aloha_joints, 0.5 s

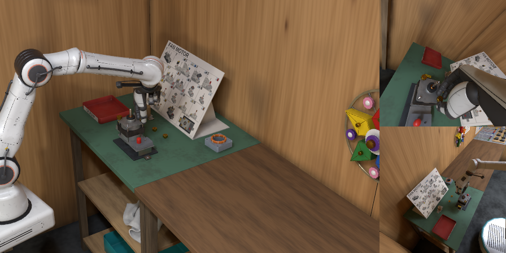R joints 15 19 89 18 77 -109, 653 -22 131, 1 1 -100, 54 84 1, 13, tips 18 46 177, 34 80 178, 9 81 178, -14 61 79, -31 59 72. Torso joints 366. Camera -600 -1577 1217, 61 62 -49, 72 -69 2
[0.268, 0.331, 1.548, 0.316, 1.343, -1.905, 0.09, 0.018, 0.046, 0.177, 0.034, 0.080, 0.178, 0.009, 0.081, 0.178, -0.014, 0.061, 0.079, -0.031, 0.059, 0.072, 0.366]

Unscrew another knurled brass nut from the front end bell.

[0.219, 0.289, 1.604, 0.354, 1.081, -1.530, 0.25, 0.021, 0.038, 0.176, 0.034, 0.095, 0.178, 0.009, 0.095, 0.178, -0.014, 0.061, 0.085, -0.031, 0.057, 0.077, 0.366]
